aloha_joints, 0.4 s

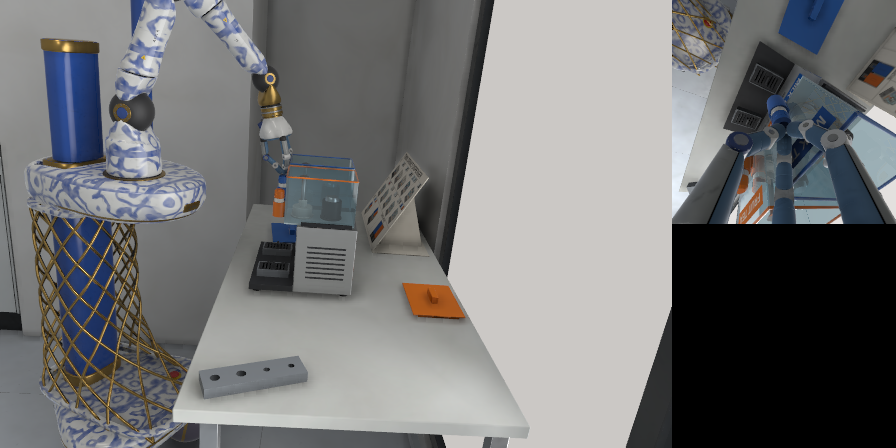R joints -20 12 24 127 -15 29 26, 369 256 1004, 20 12 -97, 85 47 23, 2, tips 0 -7 147, 11 6 146, -7 4 148. Torso joints 582. Base. Camera 1157 -1001 1349, -41 85 -32, 89 46 9
[-0.341, 0.212, 0.412, 2.219, -0.270, 0.511, 0.446, 0.02, 0.000, -0.007, 0.147, 0.011, 0.006, 0.146, -0.007, 0.004, 0.148, 0.582, 0.000, 0.000, 0.000]

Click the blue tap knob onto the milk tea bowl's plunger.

[-0.365, 0.245, 0.392, 2.228, -0.310, 0.474, 0.485, 0.00, 0.000, -0.004, 0.147, 0.005, 0.003, 0.147, -0.004, 0.002, 0.147, 0.582, 0.000, 0.000, 0.000]
